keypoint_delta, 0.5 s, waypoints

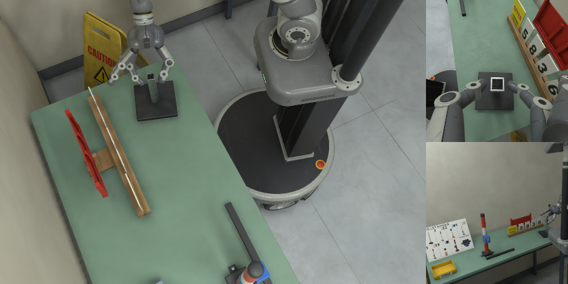R -172 1162 725, 7 79 -61, -99 -2 -14, 41, tips 0 -33 176, 30 122 159, 0 31 178, -30 122 159. Base. Camera 1310, 2 92 40, 100 -2 0

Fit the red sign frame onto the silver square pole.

R466445457489500498513501501t500507500i500503498m500493500r500503498 B500500500
